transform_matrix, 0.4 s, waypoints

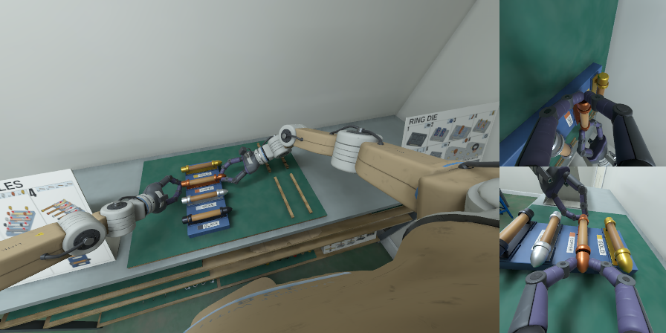R 517 -133 869, 21 86 -46, 98 -20 7, 15, tips 0 -16 145, 0 15 145. L 546 31 867, 61 -57 -56, 61 -12 79, 0, tips 0 9 146, 0 -5 146. Base. Head -26 49. Camera 90 -35 1411, 59 -29 -75, -44 -90 0
right matrix: 0.033 0.976 0.213 0.517 0.469 -0.204 0.860 -0.133 0.883 0.071 -0.464 0.869; gripper: 0.015; thumb: 0.000 -0.016 0.145; index: 0.000 0.015 0.145
left matrix: 0.512 0.606 0.609 0.546 0.815 -0.121 -0.566 0.031 -0.269 0.786 -0.556 0.867; gripper: 0.000; thumb: 0.000 0.009 0.146; index: 0.000 -0.005 0.146
base: 0.000 0.000 0.000
head: -0.452 0.850

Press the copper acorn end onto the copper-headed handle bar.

right matrix: 0.030 0.977 0.210 0.519 0.466 -0.200 0.862 -0.120 0.884 0.072 -0.462 0.870; gripper: 0.001; thumb: 0.000 0.013 0.129; index: 0.000 -0.025 0.120
left matrix: 0.517 0.608 0.602 0.542 0.808 -0.114 -0.579 0.019 -0.283 0.786 -0.550 0.867; thumb: 0.000 -0.020 0.127; index: 0.000 0.035 0.115
base: 0.000 0.000 -0.001
